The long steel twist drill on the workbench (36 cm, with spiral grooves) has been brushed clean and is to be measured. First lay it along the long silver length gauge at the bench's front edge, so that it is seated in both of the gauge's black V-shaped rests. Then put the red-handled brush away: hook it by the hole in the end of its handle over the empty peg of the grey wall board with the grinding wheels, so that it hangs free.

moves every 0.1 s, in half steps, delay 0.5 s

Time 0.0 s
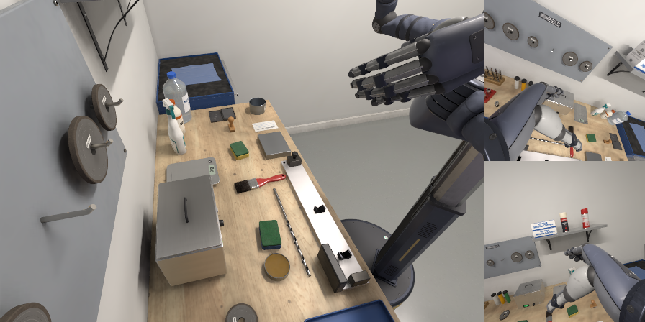C543 R587516497453552429413461529096t515488623i521606624m504606625r487607622l472604602e651574553 L552533348461552576583484554096t515512623i521394624m504394625r487393622l472396602e623575300

hold
Lm500502500
Li498500500m500519499r500511501l500502501
Li496500500m500544485r500542494l502524507
Li495500500m502555462r502563467l506554496
Lm502541456r503551448l507561468
Li498500500m502517469r502523457l505538455
Ll501511465
Lm500501494l500500486
L500500500m500500496r500500498l500498495
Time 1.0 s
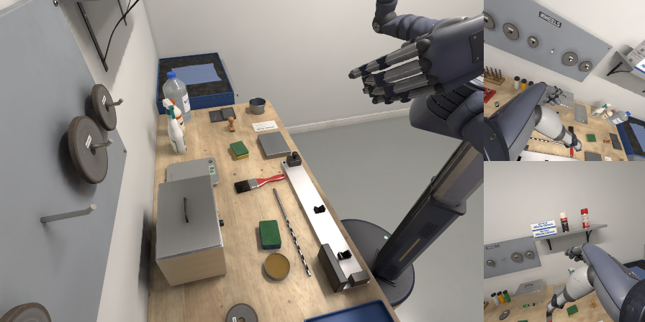C543 R587516497453552429413461529096t515488623i521606624m504606625r487607622l472604602e651574553 L552533348461552576583484554092t515512623i519394624m504417622r487410622l472403606e623575300

Lr500500498l500499497
L498498504498500500500r500500498
L491496509496502502500r500500498l501500499
L484494514494502503500l501500499
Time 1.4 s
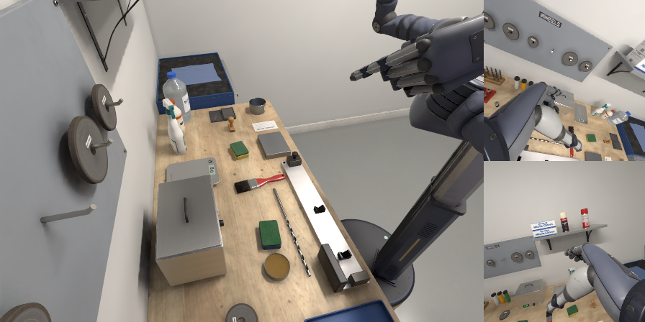C543 R587516497453552429413461529096t515488623i521606624m504606625r487607622l472604602e651574553 L552533348461552576583484554072t515512623i516395624m506456578r490461571l478462564e623575300

L480492520492502503500r500500498e488480499
L475492525489504505500r500499499e490474499
L468492531487506507500r500499499e480470500
L463492538485508506500e473466503
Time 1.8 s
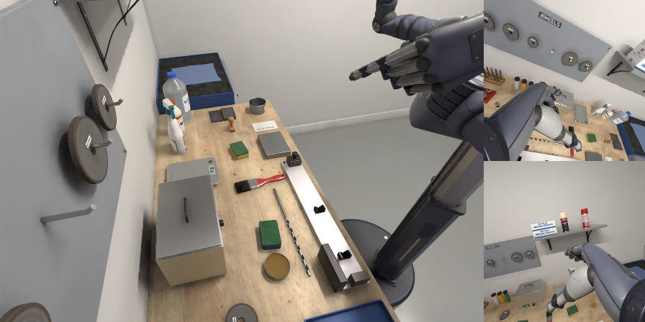C543 R587516497453552429413461529096t515488623i521606624m504606625r487607622l472604602e651574553 L552533349461553575583485554072t515512623i515395624m506456575r490461568l478461560e623575300

L459492546483508506500e470462503
L454496553483510508500e465460506
L451500561483512510500e459462509
L448508565483514510500e452468513
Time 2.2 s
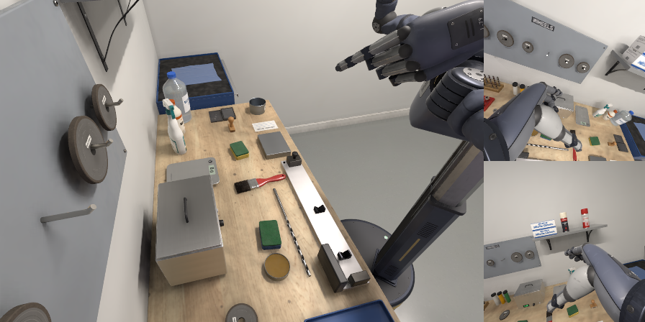C543 R587516497453552429413461529096t515488623i521606624m504606625r487607622l472604602e651574553 L547532353461557573585491552072t515512623i515394624m506456575r490460567l479461560e620571300

L446514570483518508500e448470514
L445520576483520508500e442474518
L447528580485520508500e441480520
L450538583485522508500e443488520
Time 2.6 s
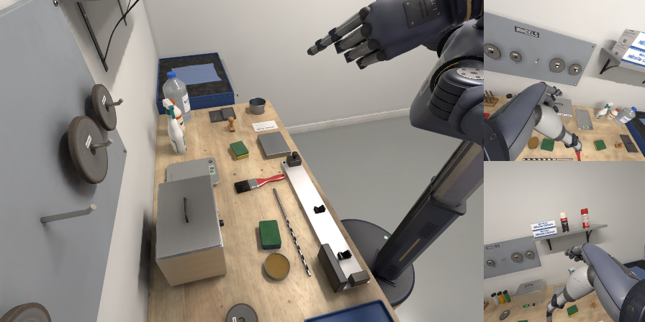C543 R587516497453552429413461529096t515488623i521606624m504606625r487607622l472604602e651574553 L538531363463564567588502547072t515512623i515394624m506456575r490460566l479461560e613563300

L454544583487524509500e443496522
L456552584491524509500e443504524
L461560582493524507500e443516524
L465564579495524506500e445520526
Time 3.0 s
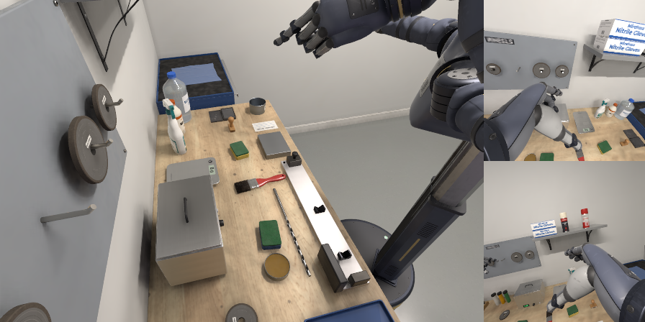C543 R587516497453552429413461529096t515488623i521606624m504606625r487607622l472604602e651574553 L526535378468571563593512534072t515512623i515394624m506456575r490460566l479461560e602556303

L472570573498522504500e453526523
L476574566500522504500e459534522
L483574560500520504500e468544518
L488574553502518504500e472544517
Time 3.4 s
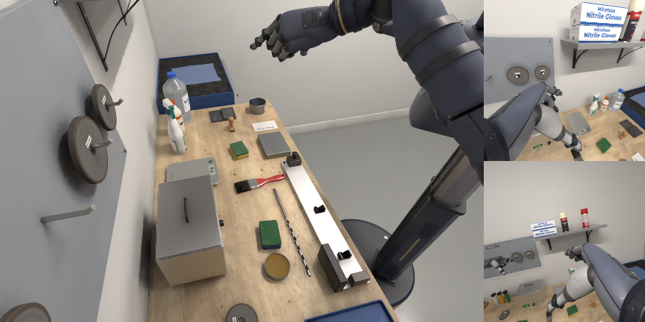C543 R587516498453552429413461529096t515488623i521606624m504606625r487607622l472604602e651574553 L517545396475575561597520515072t515512623i515394624m506456575r490460566l479461560e589555308

L491576545504516502500e478544514
L494574538504514500500e487548513
L499574530504512500500e493550509
L501570524506510501500e500548504
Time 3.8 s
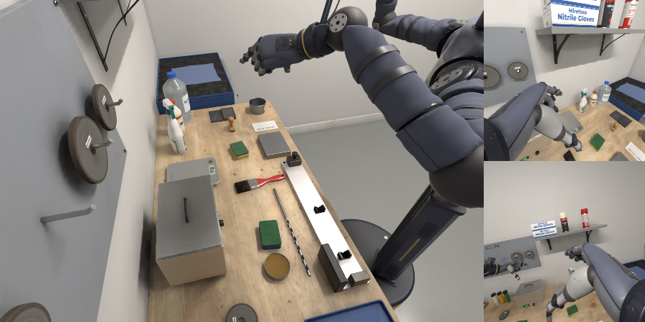C543 R587516498453552429413461529096t515488623i521606624m504606625r487607622l472604602e651574553 L511560411483576563597523498072t515512623i515394624m506456575r490460566l479461560e578561313

L502566516506508501500
L503558510504506500500
L505554507504506500500e510538499
L506548503e512532497
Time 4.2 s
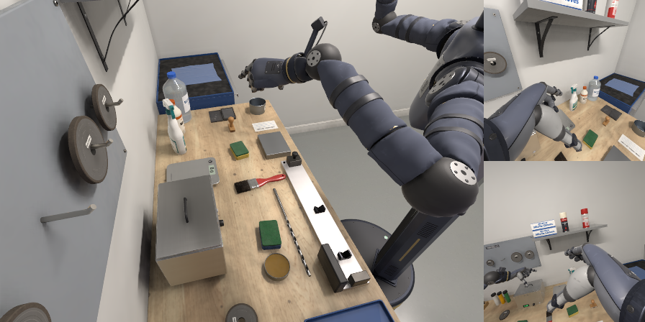C543 R587516498453552429413461529096t515488623i521606624m504606625r487607622l472604602e651574553 L510575419489575566596524489072t515512623i515394624m506456575r490460566l479461560e573571316

L504544500504502500500e515530496
L504536498e512524497
L504528498502502500500e510518497
L504522498e508514497
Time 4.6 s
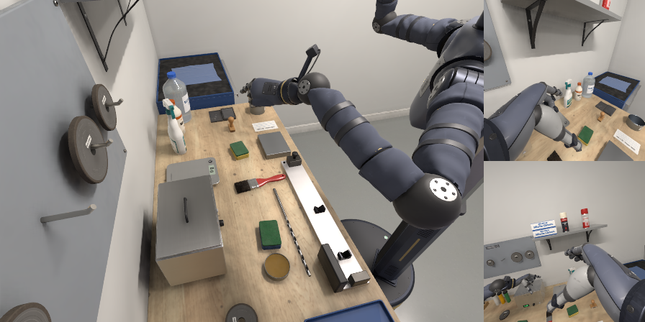C543 R587516497453552429413461529096t515488623i521606624m504606625r487607622l472604602e651574553 L510590424494572569595525483072t515512623i515394624m506456575r490460566l479461560e574581317

L504514498e506510499
L502508498e504506498
Le502502500
hold
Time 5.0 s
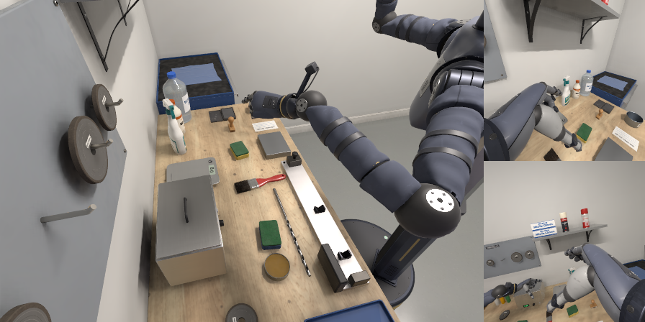C543 R587516497453552429413461529096t515488623i521606624m504606625r487607622l472604602e651574553 L511599424495570571595526482072t515512623i515394624m506456575r490460566l479461560e577588317

hold
hold
L500506496500498500500t500495501i500504501
L499514488t500488501i500511501
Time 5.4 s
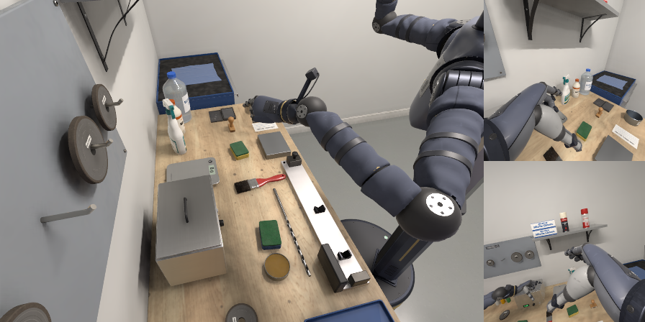C543 R587516497453552429413461529096t515488623i521606624m504606625r487607622l472604602e651574553 L512602423495570571595526481072t515512623i515394624m506456575r490460566l479461560e578590316

L499528476496494500500t500488501i500512501
L498540466494492497500t500489499i500513495
L501554454494490497500t500490493i500513487
L502564444492488497500t500487485i500513483
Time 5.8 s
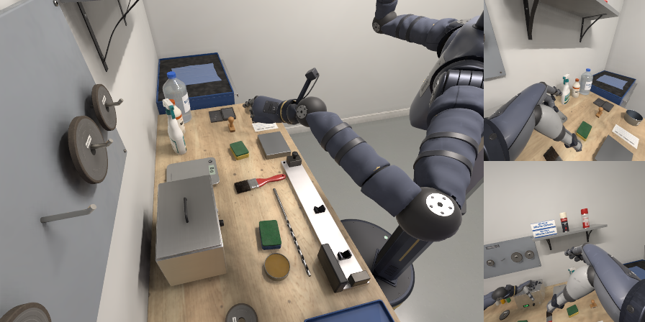C543 R587516497453552429413461529096t515488623i521606624m504606625r487607622l472604602e651574553 L512602423495570571595526481072t515512623i515395624m506456575r490460566l479461560e578590316

L507572438491486495500t501489484i501511488
L511574435491486495500t501489489i501510495
L515576435491486495500t501488495i501510499
L519576436491486495500i501505499e567528492
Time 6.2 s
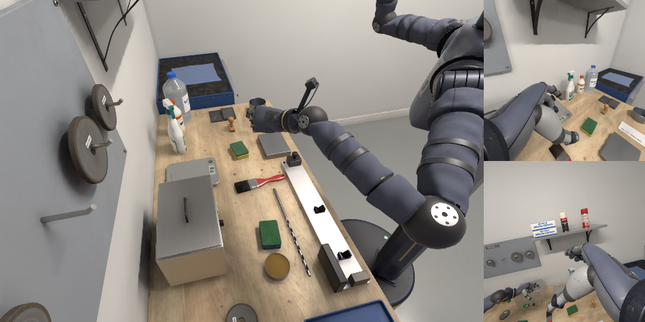C543 R587516498453552429413461529096t515488623i521606624m504606625r487607622l472604602e651574553 L511609418492572569596524485048t515497624i516412623m506456575r490460566l479461560e582595315

L523574436491486495500t501492499i501505500e569524492
L527574437490486497500t500500499i501504498m500500499r500500499l500500499e571522496
L533570437490484497500t500504500i500502500l500501500
L537570438491484495500t500500501
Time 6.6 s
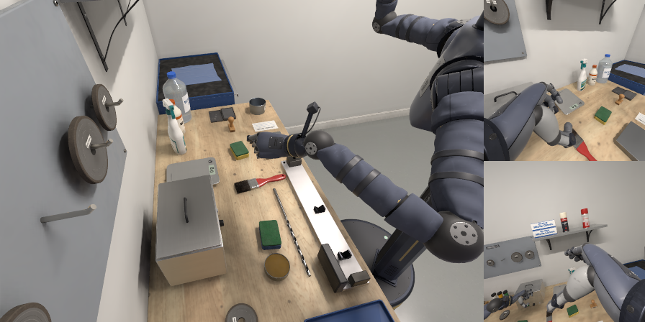C543 R587516497453552429413461529096t515488623i521606624m504606625r487607622l472604602e651574553 L513624404488576564598521493025t516482607i516427608m506456575r490460566l479461560e595605313

L541566440491486495500t500497500l500500501
L543566442491486495500m500500501
L547564445491484495500t500493497i501508497m500500499r500500499l500499499
L546564449489484495500t500499500i500501500m500500501r500500501l501500500
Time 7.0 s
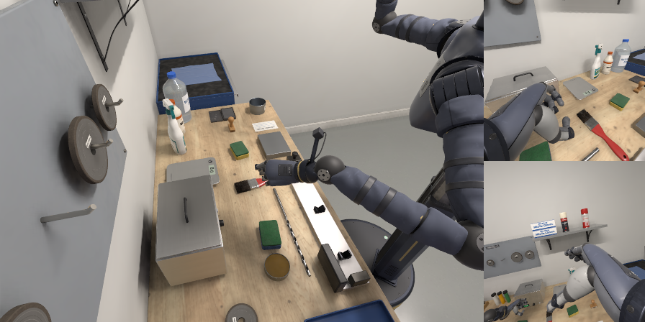C543 R587516497453552429413461529096t515488623i521606624m504606625r487607622l472604602e651574553 L518640390484581557598518502014t517474606i518434607m506456574r490460566l479461559e610610312

L541562460489488495500t501497499i501503499m500500499r500500499l501500499
L531564473487490494500t500502502i499496502m500500501r500500501l500500501
L519564490486492496500t500502501
L510560503488494497500
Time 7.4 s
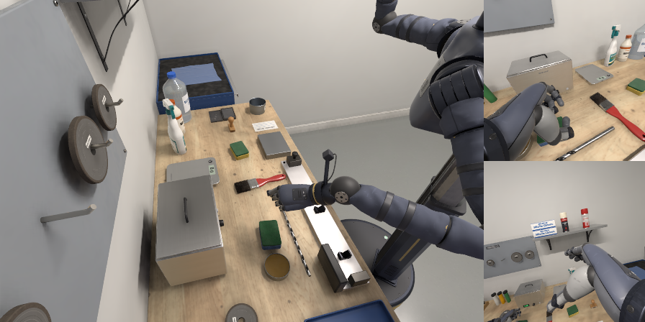C543 R587516497453552429413461529096t515488623i521606624m504606625r487607622l472604602e651574553 L527655377481585550598515512013t517473606i517434607m506456574r490460566l478461560e626614313

L503554508490496497500e501532528
L499546510490498497500l501500500
L499532508
L499520506
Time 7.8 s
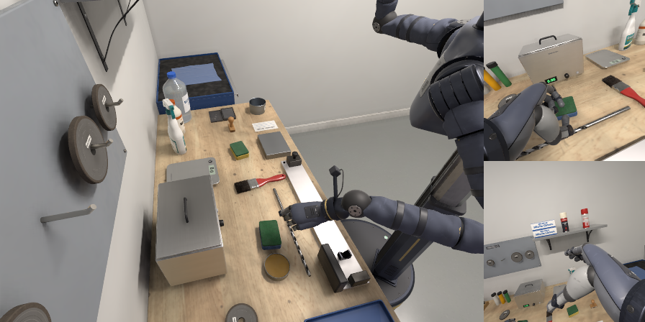C543 R587516497453552429413461529096t515488623i521606624m504606625r487607622l472604602e651574553 L534668369480589540597513520010t517470606i518435607m506456574r490460566l479461560e639619318

L500512502
hold
hold
L500500500
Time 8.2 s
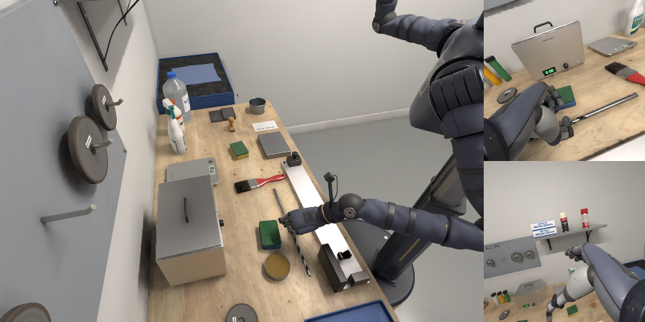C543 R587516498453552429413461529096t515488623i521606624m504606625r487607622l472604602e651574553 L535679370481592533597512521012t517472607i517434608m506456574r490460566l479461560e640626325

hold
hold
L502508500
L502516500
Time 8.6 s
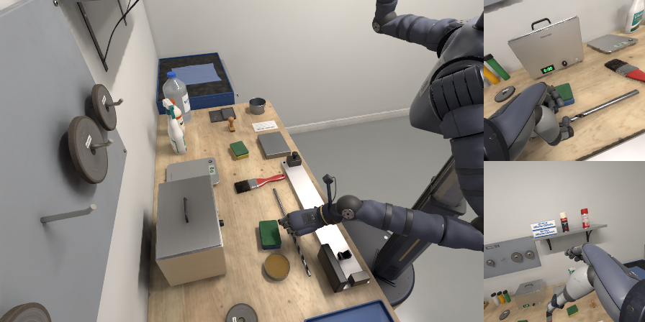C543 R587516497453552429413461529096t515488623i521606624m504606625r487607622l472604602e651574553 L535682371481593533597512521012t517472607i517434608m506456574r490460566l479461560e640627326

L502526498
L502534498
L502534500
L502528500
L500522500
L500516500
L500510500
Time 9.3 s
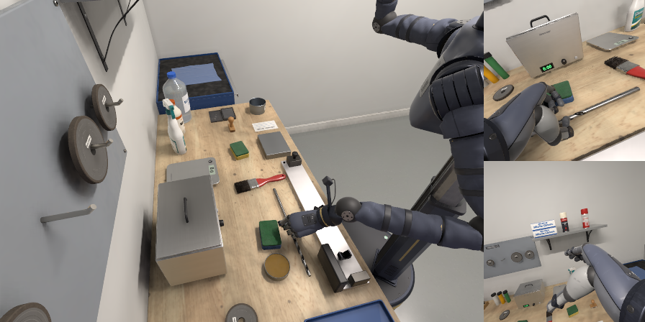C543 R587516498453552429413461529096t515488623i521606624m504606625r487607622l472604602e651574553 L535685371481593533597512521012t517472607i517434608m506456574r490460566l479461560e640628327

L500508500
hold
L500504500
hold
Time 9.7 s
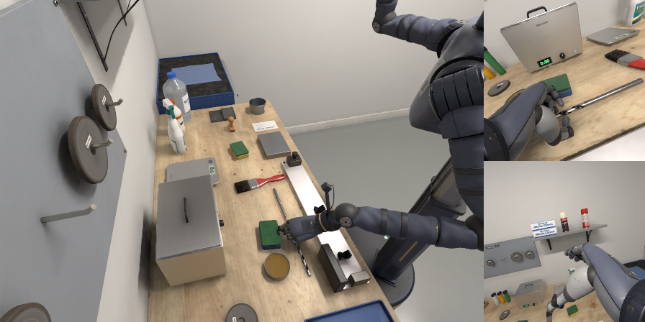C543 R587516498453552429413461529096t515488623i521606624m504606625r487607622l472604602e651574553 L536691371481592533597512521012t517472607i517434608m506456574r490460566l479461560e641630330

hold
Lt500495501i501505500
hold
Li501505500
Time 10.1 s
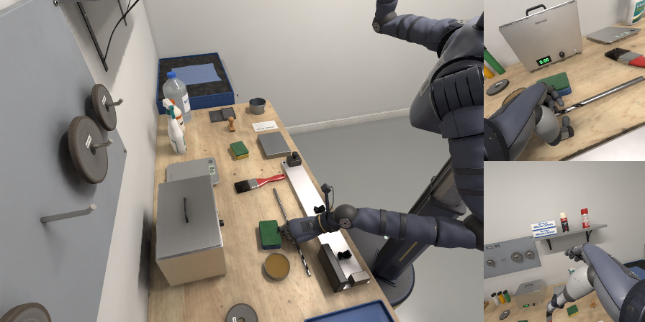C543 R587516498453552429413461529096t515488623i521606624m504606625r487607622l472604602e651574553 L536692371481592533597512521012t517472606i517434608m506456574r490460566l479461560e640631330

Li500505500
Li500505500
Lt499499500i500505500
Lt499498500i500500499
Lt499497500
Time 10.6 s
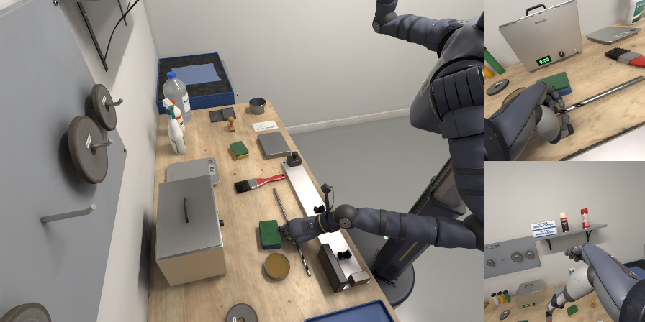C543 R587516498453552429413461529096t515488623i521606624m504606625r487607622l472604602e651574553 L536693371481593533597512521006t518468606i518438608m506456574r490460566l479461560e640631330

Lt500497500
Lt500500499i501503499l500500499
Lt500495497i501508497m500500497r500500498l500500498
Lt501490494i502512494r500500497l500500497
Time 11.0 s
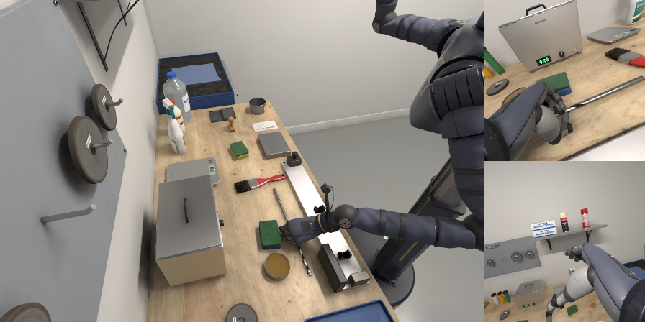C543 R587516498453552429413461529096t515488623i521606624m504606625r487607622l472604602e651574553 L535693371481593533597512521002t518466606i518442609m506457574r490460566l479461560e640631330

Lm500500497r500500497
Lt501492496i502508496m500500497r500500497l501500497
Lt500496498i501505498m500500497r500500497
Li501504498m500500497r500500497l501499498
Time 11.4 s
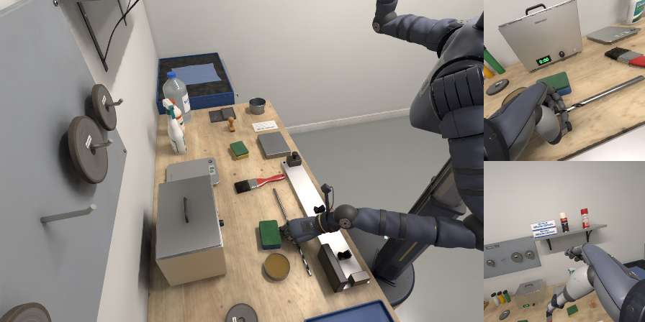C543 R587516498453552429413461529096t515488623i521606624m504606625r487607622l472604602e651574553 L536693371481593533597512521000t518464606i519442607m506456574r490460566l479461560e640631330

Lm500500497r500500497l500500498
L500500500m500500497l500500498
L500498500m500500497r500499497l500500498
L500494500t501495498i501506497m500500497l500499498
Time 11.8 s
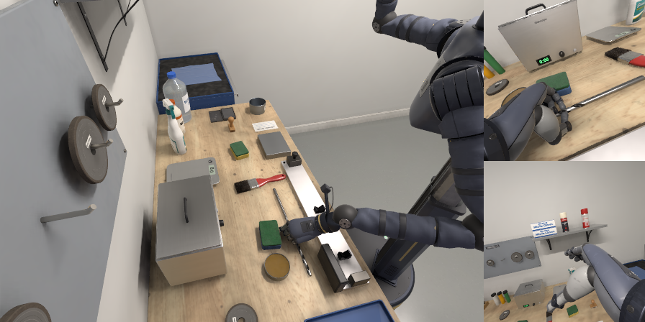C543 R587516498453552429413461529096t515488623i521606624m504606625r487607622l472604602e651574553 L535693371481593533597512521000t518464605i519443607m506456570r490460562l479461556e640631330

L500488500502500500500
L500480500506502503500t501494498i501507497m500499498r500499499l500499499
L500472500508502503500i501506497l500499499
L500464498510502503500t500494497r500499499
L500454500510500503500t500493496i501507496r499499499
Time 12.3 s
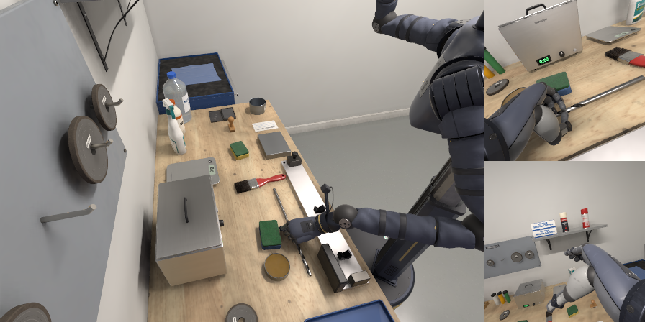C543 R587516498453552429413461529096t515488623i521606624m504606625r487607622l472604602e651574553 L535693371481593533597512521000t518464605i519443607m506456566r490460559l479460553e640631330

L502448500510500501500t500491495i501508495r499499499
L502438500510502501500t501490494i502510494r499499499
L506438499508502501500t501488493i502511493
L516442500506500499500t502487493i503512492r500499500
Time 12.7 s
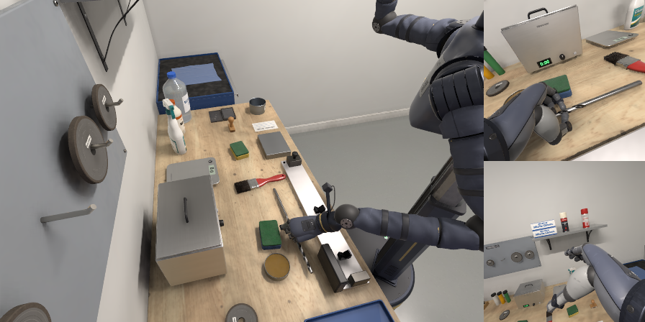C543 R587516497453552429413461529096t515488623i521606624m504606625r487607622l472604602e651574553 L536689371481591536597512521000t518464606i519444608m506455563r490459557l478459552e641629328

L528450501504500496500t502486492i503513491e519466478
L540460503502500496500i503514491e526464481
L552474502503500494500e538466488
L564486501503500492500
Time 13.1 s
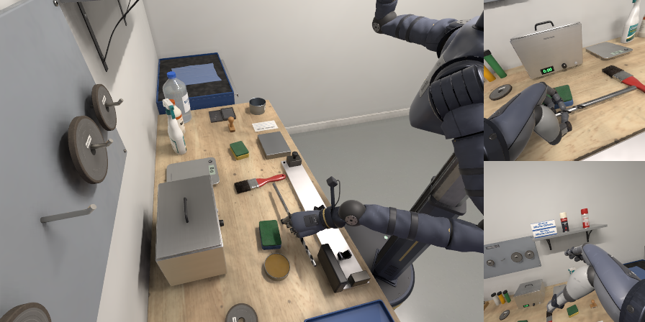C543 R587516497453552429413461529096t515488623i521606624m504606625r487607622l472604602e651574553 L536678371480588543597512521000t518464606i518444608m506455563r490458556l478458551e641623323

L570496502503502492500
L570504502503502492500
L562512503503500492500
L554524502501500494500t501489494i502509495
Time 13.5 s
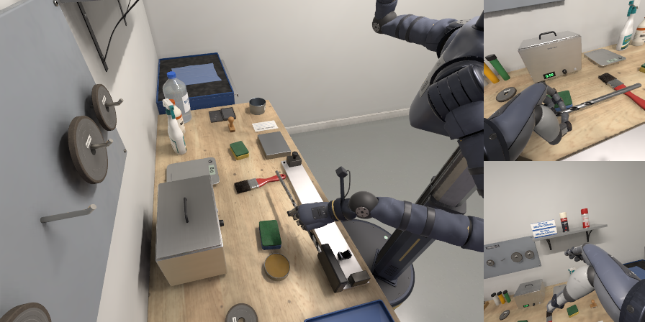C543 R587516497453552429413461529096t515488623i521606624m504606625r487607622l472604602e651574553 L541668371481587545597510521000t518464606i518444608m506455563r490457556l478458551e645616318

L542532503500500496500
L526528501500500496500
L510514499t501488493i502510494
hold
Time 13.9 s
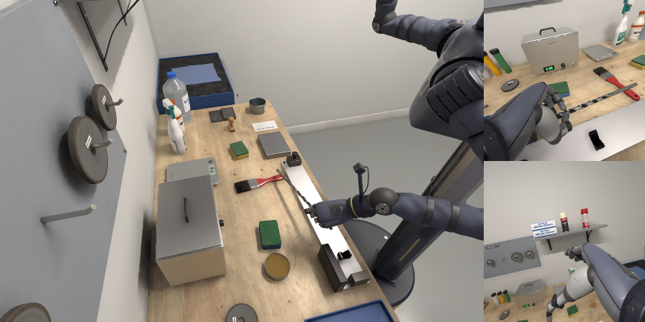C543 R587516497453552429413461529096t515488623i521606624m504606625r487607622l472604602e651574553 L555666372486587547598504521000t519460605i520449605m506455563r490457556l478458551e656609318

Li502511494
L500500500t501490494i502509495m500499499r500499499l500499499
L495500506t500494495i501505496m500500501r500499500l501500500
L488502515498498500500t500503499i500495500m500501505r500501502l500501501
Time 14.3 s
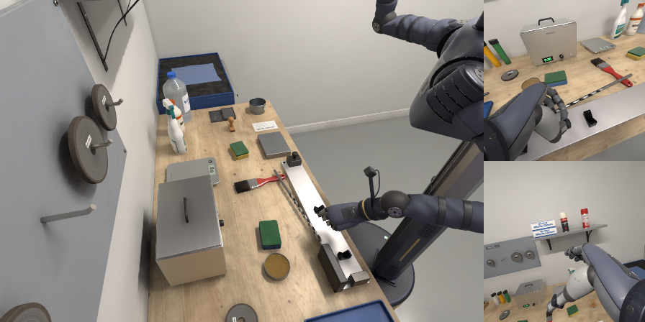C543 R587516498453552429413461529096t515488623i521606624m504606625r487607622l472604602e651574553 L565672372489588547598501521000t519459605i519449606m506455563r490457556l478458551e663607321

L477506530496496500500t499511501i498486501m500501507r500502506l501503507
L465510542492494497500t499513502i498484502m500501506r500503509l501502508
L456512553490492497500t499511503i498489502m500500506l501501506
L451512557490490497500t499505501m500500506r500501504l500500503
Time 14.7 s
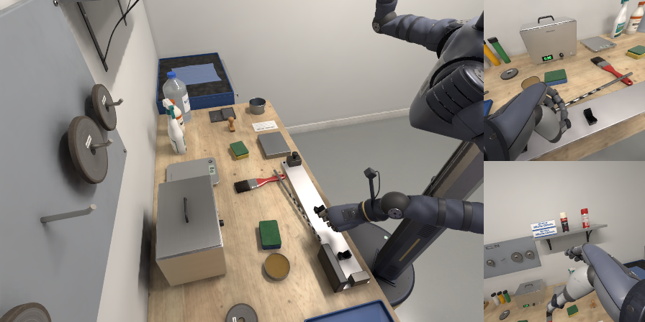C543 R587516497453552429413461529096t515488623i521606624m504606625r487607622l472604602e651574553 L565672372490588547598500521000t519459605i520449606m506455562r490457556l478458551e663607321

L451512557490490497500t500501500m500500504r500500502
L451512557492492497500i500501500
L456516551492492499500
L463520544492494499500t500499500e451542541
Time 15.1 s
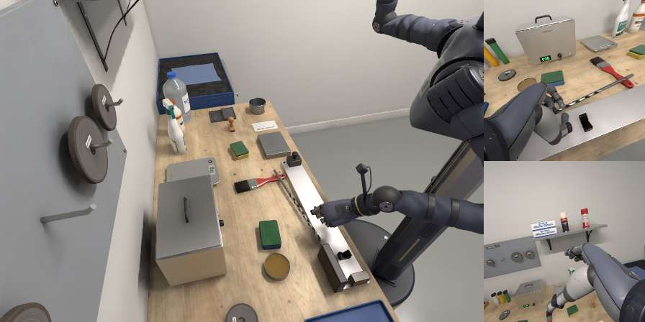C543 R587516497453552429413461529096t515488623i521606624m504606625r487607622l472604602e651574553 L560674377489589544597500524006t518468606i518437607m506456569r490459562l479461556e661617326

L476528532494496497500e457520509
L488536515e476506499
L496538504e496502504
L500534500e504502504
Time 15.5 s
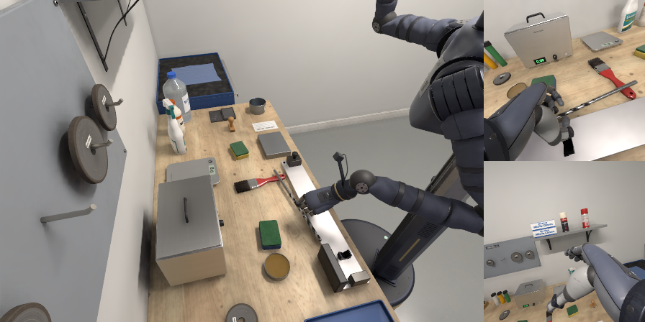C543 R587516498453552429413461529096t515488623i521606624m504606625r487607622l472604602e651574553 L550676389488592538595499530013t517473607i517433608m506456574r490460566l478461559e651635341

L502524500e504502504
L502518500e504502504
L500512500e502500502
L500510500e502500502
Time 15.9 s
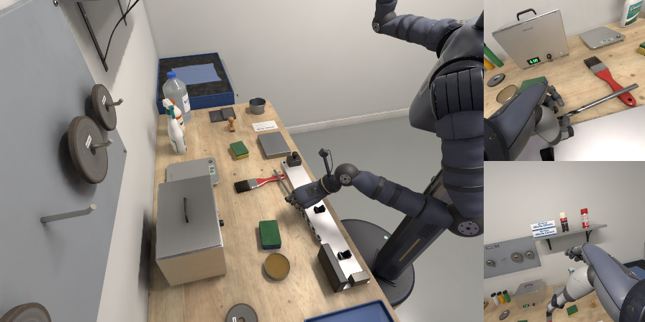C543 R587516498453552429413461529096t515488623i521606624m504606625r487607622l472604602e651574553 L544682396488593534594500534012t517472607i517434608m506456574r490460566l478461559e643641346

Le502500502
hold
hold
Li500502500
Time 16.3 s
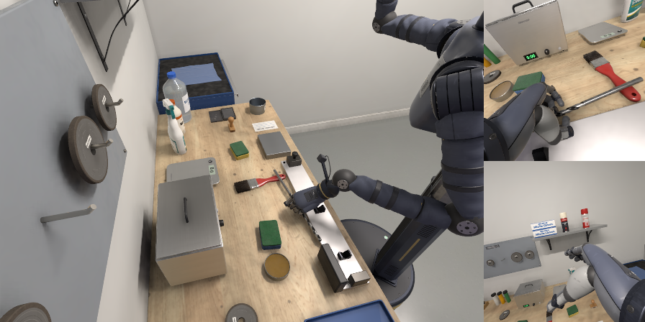C543 R587516498453552429413461529096t515488623i521606624m504606625r487607622l472604602e651574553 L544688396488593534594500534011t517472607i517434608m506456574r490460566l478461559e643641347

Lt500497501i501505500
Li501505500
Lt500496501i501505500
Li500505500
Lt499498500i500505500
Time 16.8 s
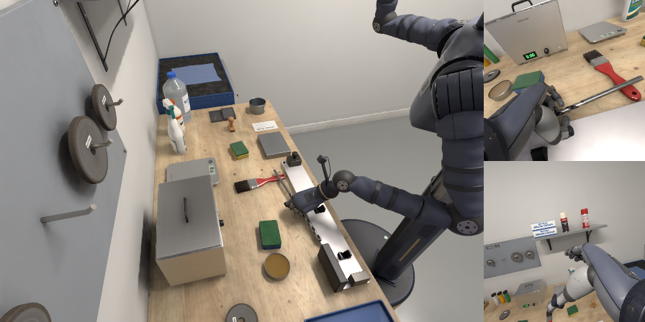C543 R587516498453552429413461529096t515488623i521606624m504606625r487607622l472604602e651574553 L544689396488593534594500534011t518471606i517434608m506456574r490460566l478461559e643641347

Lt500498500i500500499
Lt500497500
Lt499500500i500501499
Lt500496498i501507498m500500499r500500499l500500499
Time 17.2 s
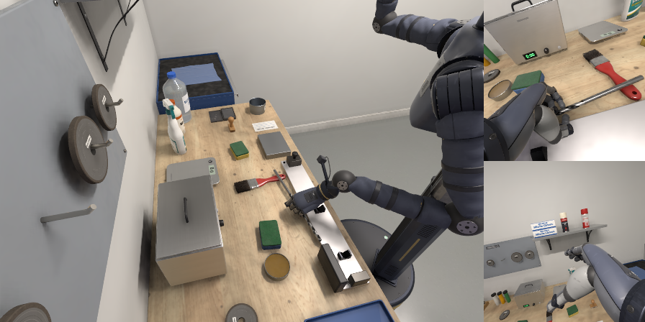C543 R587516498453552429413461529096t515488623i521606624m504606625r487607622l472604602e651574553 L544689396488593534594500534005t518468606i518440608m506457574r490460566l478461559e643641347

Lt501492495i502512495m500500497r500500497l501500497
Lt502488493i503513493m500500497
Lt501491495i502509495m500500497r500500497
Lt500494498i501506498m500500497r500500497l501500498
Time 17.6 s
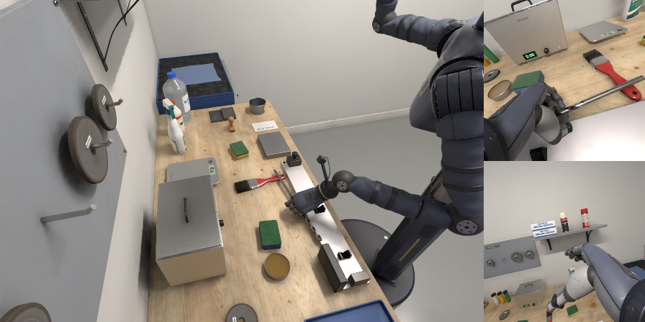C543 R587516498453552429413461529096t515488623i521606624m504606625r487607622l472604602e651574553 L544689396488593534594500534002t518465606i518441607m506456574r490460566l478461559e643641347

Lt500496498i501505498m500500497l500500498
Lt500495498m500500497r500500497l500500498
Lt500493496i501507496m500500497r500500497l500500498
Lt500495498i501506498m500500497l500499498
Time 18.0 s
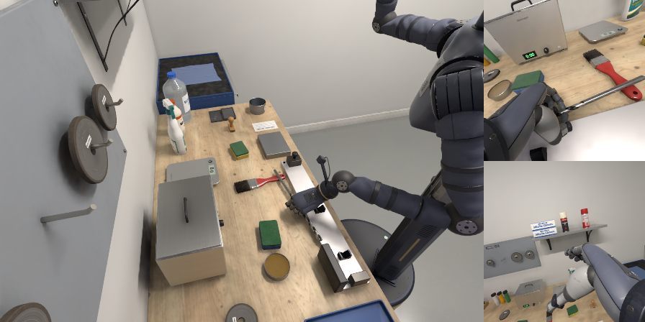C543 R587516498453552429413461529096t515488623i521606624m504606625r487607622l472604602e651574553 L544689396488593534594500534000t518464605i519445607m506456571r490460563l479461557e643641347

L500500500i501506497m500500497r500499497l500499498
L500498500502500502500l500499498
L500494500t500493497i501507496m500499498
L500490500504500502500t500495497i501506497r500499499l500499499
L500482500508500503500
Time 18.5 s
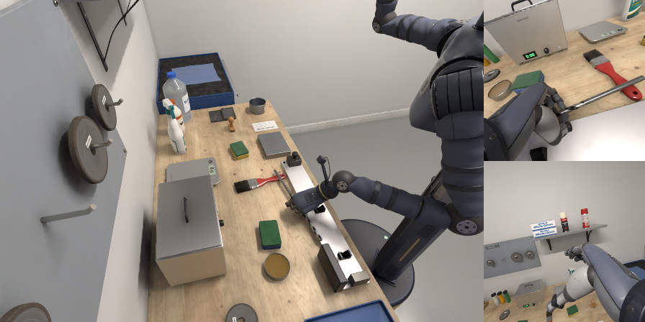C543 R587516498453552429413461529096t515488623i521606624m504606625r487607622l472604602e651574553 L544689396488593534594500534000t518465606i519444607m507456567r490460560l479460554e643641347

L500474500510500503500r499498499
L504470496510500503500t500494498i501506497
L511472495510500503500t501492497i502507496
L519476490508502503500t501491496i502509495
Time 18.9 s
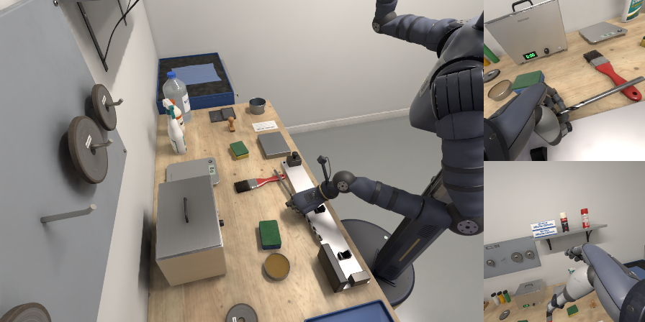C543 R587516497453552429413461529096t515488623i521606624m504606625r487607622l472604602e651574553 L544689396488593534594500534000t518465606i519445607m507456564r490459557l478459552e644641347

L527478489506502503500t501490495i502510494
L534482484504504502500t501488494i501512493
L539488478502504500500t502487493i502513492e532464465
L542492470502506500500t502485492i501514491
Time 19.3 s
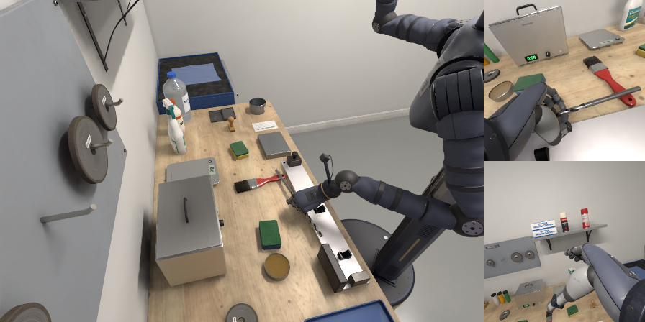C543 R587516498453552429413461529096t515488623i521606624m504606625r487607622l472604602e651574553 L544684396486591540594500534000t518465606i519445608m507455563r490458556l478458551e645639345

L540496466502506500500i501514490
L537498462500506500500t502486492
L531498457500506500500
L529498453500506500500
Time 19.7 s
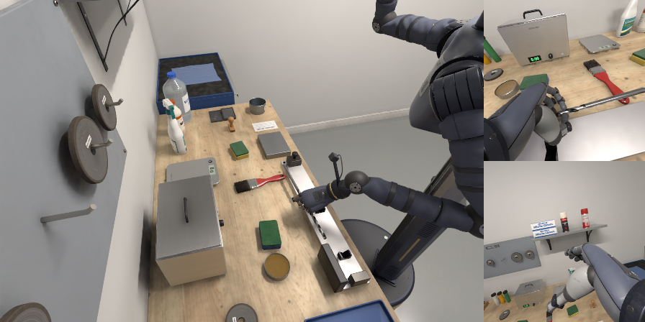C543 R587516498453552429413461529096t515488623i521606624m504606625r487607622l472604602e651574553 L550680394485589544595500532000t518465607i521445608m507455563r490457556l478458551e651635341

L529500453500506500500
L527502457500506500500
L522502462500506500500
L518502470500504500500
